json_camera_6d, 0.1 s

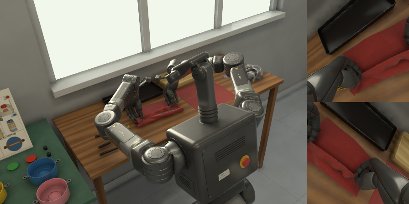R 107 18 1617, 29 95 7, -45 7 89, 0, tips 16 45 122, 21 57 125, 4 54 124, -13 52 122, -28 54 109. L -65 80 1541, 40 91 13, 45 -7 -89, 0, tips 17 -44 122, 22 -57 125, 4 -55 124, -12 -53 122, -28 -55 109. Base. Camera 937, -6 -83 -55
{"right": {"position": [0.107, 0.018, 1.617], "rotation": [-0.846, 0.293, -0.445, -0.445, 0.069, 0.893], "gripper": 0.000, "thumb": [0.016, 0.045, 0.122], "index": [0.021, 0.057, 0.125], "middle": [0.004, 0.054, 0.124], "ring": [-0.013, 0.052, 0.122], "little": [-0.028, 0.054, 0.109]}, "left": {"position": [-0.065, 0.080, 1.541], "rotation": [0.801, -0.411, 0.434, 0.448, -0.068, -0.891], "gripper": 0.000, "thumb": [0.017, -0.044, 0.122], "index": [0.022, -0.057, 0.125], "middle": [0.004, -0.055, 0.124], "ring": [-0.012, -0.053, 0.122], "little": [-0.028, -0.055, 0.109]}, "base": [0.000, 0.000, 0.000]}

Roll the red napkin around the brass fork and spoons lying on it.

{"right": {"position": [0.106, 0.020, 1.621], "rotation": [-0.846, 0.294, -0.445, -0.446, 0.068, 0.893], "gripper": 0.000, "thumb": [0.017, 0.055, 0.118], "index": [0.021, 0.049, 0.123], "middle": [0.004, 0.053, 0.124], "ring": [-0.013, 0.053, 0.122], "little": [-0.028, 0.055, 0.109]}, "left": {"position": [-0.067, 0.082, 1.545], "rotation": [0.801, -0.411, 0.435, 0.448, -0.069, -0.891], "gripper": 0.000, "thumb": [0.017, -0.053, 0.118], "index": [0.021, -0.049, 0.122], "middle": [0.004, -0.054, 0.123], "ring": [-0.012, -0.054, 0.122], "little": [-0.028, -0.055, 0.109]}, "base": [0.000, 0.000, 0.000]}
